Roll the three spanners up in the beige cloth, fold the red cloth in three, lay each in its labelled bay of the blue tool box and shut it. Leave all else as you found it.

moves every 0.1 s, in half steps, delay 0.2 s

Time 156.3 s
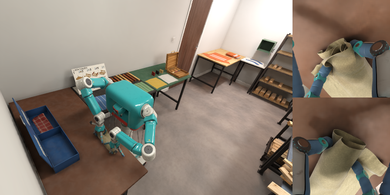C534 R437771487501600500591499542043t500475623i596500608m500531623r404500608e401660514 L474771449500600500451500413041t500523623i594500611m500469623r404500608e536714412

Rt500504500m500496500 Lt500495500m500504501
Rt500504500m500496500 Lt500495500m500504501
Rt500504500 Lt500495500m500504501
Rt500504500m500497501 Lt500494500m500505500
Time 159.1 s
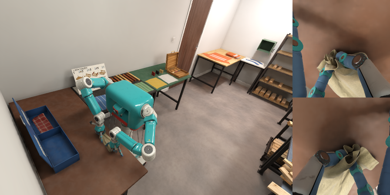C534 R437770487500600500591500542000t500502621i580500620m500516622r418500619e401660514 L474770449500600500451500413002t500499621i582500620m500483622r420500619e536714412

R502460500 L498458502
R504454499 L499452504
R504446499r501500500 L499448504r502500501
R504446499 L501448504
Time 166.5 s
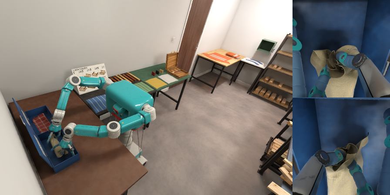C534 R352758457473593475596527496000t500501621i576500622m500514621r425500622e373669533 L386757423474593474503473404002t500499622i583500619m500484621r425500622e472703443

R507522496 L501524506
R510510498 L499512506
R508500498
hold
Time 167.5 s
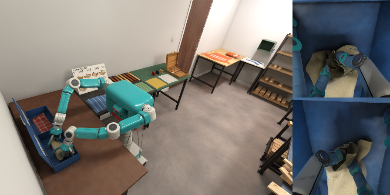C534 R352765457473593475596527496000t500501621i576500622m500514621r425500622e373674530 L386764423474593473503473404002t500499622i583500619m500484621r425500622e472707445

R507492496t500479502i515500490m500511503 L499494506t500521501m500490503r486500490
R506494499t500483502i511500492m500513504r491500493 L500494502t500518501i506500495m500489503r490500492
R504494499t500493501m500506502r494500495 L500494502t500507501i503500497m500495502r494500495
R504492499r495500496 L499492504t500500501i503500497
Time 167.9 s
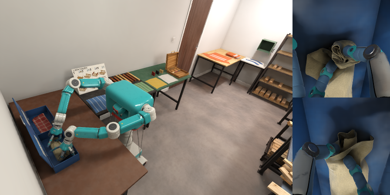C534 R353764456473593474596526496019t500484622i590500614m500516621r410500614e373674530 L385764424473593474503474404021t500517622i590500614m500483621r410500613e471707446

R504484499t500501500 L498484502t500499500i505500495m500501500
R502464500 L500464502t500494498i505500496m500509497r501500501
R502444500 L502442502t500499500i504500497m500500499r499500500
R502430502 L505428503i503500497m500498500
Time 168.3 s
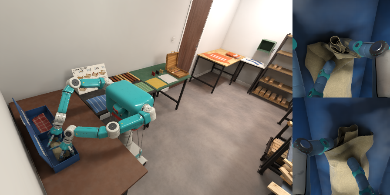C534 R354762456473593474596526496032t500477623i596500608m500522623r404500609e374673530 L385762424473593474503474404032t500523623i591500613m500478623r404500609e471706446

R501422504 L509422504i503500497
R499414513 L522422514m500498501
R497410521 L538426524e538460452
R489408525497494507500e502444545 L558432532e548464442
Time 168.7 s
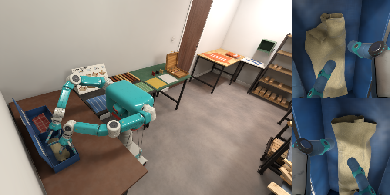C534 R354749456473593474596527496031t500478623i596500608m500522623r404500609e374666534 L386748424473593474503474404030t500522623i594500610m500479622r403500608e472699443

R479408525493484516500 L572440535
R464410514489470533500 L582450529503504495500
R450418505488460548500e497466550 L590464519504510491500
R444418496489456558500e489482550 L600476508505516487500
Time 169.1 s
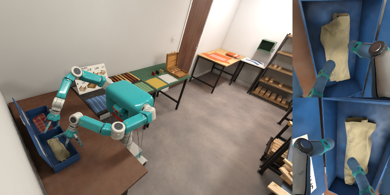C534 R351729460469590470595532501031t500478623i596500608m500522623r404500609e374654544 L397734431473593473503473404031t500522623i596500608m500478623r403500608e482692431

R441418495489458562500e482496547 L605484501507518486500
R441420493490462566500e486498538 L606488498507518486500
R442424490493466567500e483508533 L608488496509518484500
R447444485496476554500e481518517 L610490496509518484500
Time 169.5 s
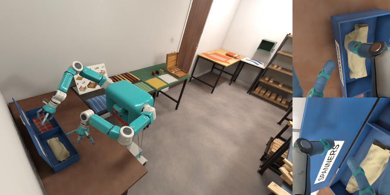C534 R339711460449570450570568523031t500478623i596500608m500522623r404500609e372649554 L418728433478595479491477403031t500522623i596500608m500478623r403500608e497690420

R450468480498486537500 L600490498507516486500
R457494473499494521500 L561492498504510491500
R464510469499498506500 L520496499
R477510481 L500498502
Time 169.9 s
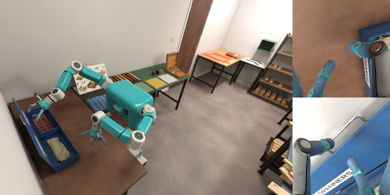C534 R326699456436544437533590530031t500478623i596500608m500522623r404500609e369652558 L442726433486598487476483404031t500522623i596500608m500478623r403500608e514689413

hold
hold
hold
hold
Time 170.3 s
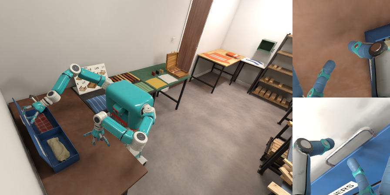C534 R321701451436543436530590530031t500478623i596500608m500522623r404500609e368655553 L444726432488598488474485405031t500522623i596500608m500478623r404500608e516689413

hold
R495502495t500502500m500496499
R489506488t500510496i498500502m500484493r501500501
R486508483t500502499i499500500m500495498r500500499
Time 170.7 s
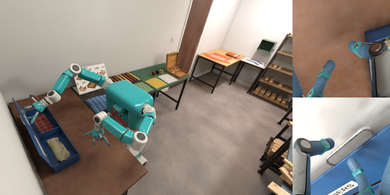C534 R321701451436543436530590530031t500478623i596500608m500522623r404500609e368655553 L444726432488598488474485405031t500522623i596500608m500478623r404500608e516689413

R486506483t500510495i498500502m500486493r501500501
R488506484t500498502i501500499m500506503r499500499
R491506486t500502500i501500499m500497500r499500499e505510478
R492502492t500502500i499500501m500497500r501500501e505504487
